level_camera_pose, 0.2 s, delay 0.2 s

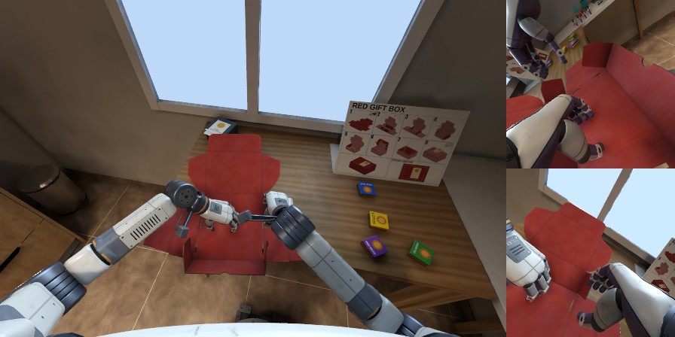R 44 595 313, -17 98 10, 7 -9 99, 51, tips 15 14 125, 21 80 126, 4 80 125, -13 80 122, -27 83 109. L -107 689 309, -5 100 1, -100 -5 -1, 52, tips 15 -14 124, 21 -80 125, 4 -82 125, -12 -80 121, -27 -82 109. Base. Head 0 50. Camera 708, 0 76 64, 100 0 0
R511649328483598510507491599051t500500500i500500500m500500500r500500500l500500500 L473672327495600501400495499052t500500500i500500500m500500500r500500500l500500500 B500500500 E500500

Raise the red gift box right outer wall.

R517648329484598510504491599051t501500500 L473674327493600500400493499058t499500500i501488500m500500501
